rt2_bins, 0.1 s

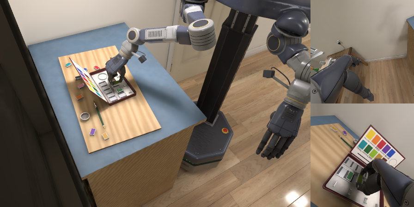R 456 -374 57, 0 -1 -100, 89 -45 0, 13, tips 15 27 124, 16 66 126, 6 45 63, -10 43 56, -22 41 51. L 537 282 247, 0 0 -100, -100 0 0, 96, tips 15 12 123, 21 -106 124, 4 -106 125, -13 -107 122, -28 -104 102. Base. Camera 1093 145 877, -58 -28 -76, -51 86 8

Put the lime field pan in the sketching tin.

0 128 129 126 128 128 128 255 128 128 128 128 128 128 128 128 128 128 128 128 128 128 128 128 128 128 128 128 128 0 128 128 128 128 128 128 128 128 128 128 128 128 128 128 128 128 128 128
